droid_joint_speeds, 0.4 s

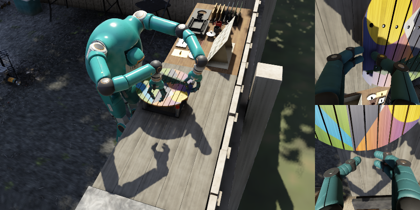R joints 83 64 -63 114 90 -92 57, 423 -183 954, 0 0 -100, 98 20 0, 28, tips 0 -23 145, 12 22 147, -12 22 147. L joints 101 26 -86 51 -69 89 -125, 537 40 915, -24 -4 -97, -95 -19 25, 15, tips 0 16 144, 12 -16 145, -12 -16 145. Torso joints 470. Base. Camera 1133 -1282 2134, -39 61 -69, 85 52 -2

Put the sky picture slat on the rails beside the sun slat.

[0.00, 0.00, 0.00, 0.00, 0.00, 0.00, 0.00, 0.78, 0.000, 0.000, 0.000, 0.000, 0.000, 0.000, 0.000, 0.000, 0.000, -0.03, -0.06, 0.00, -0.13, 0.01, 0.04, -0.09, 1.00, 0.000, -0.001, -0.003, 0.000, -0.001, 0.002, 0.000, -0.003, 0.003, 0.000, 0.000, 0.000, 0.000]
